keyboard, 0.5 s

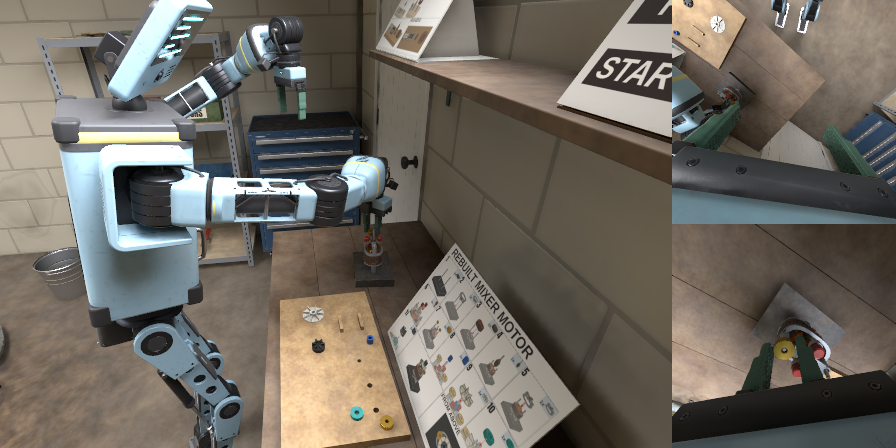R 102 590 1034, 0 100 0, 77 0 -64, 29. L -132 230 1106, 0 100 0, -54 0 84, 110. Base. Camera 1547, -1 48 88, 100 2 0

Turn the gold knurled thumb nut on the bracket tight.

R> w1 e5 x17
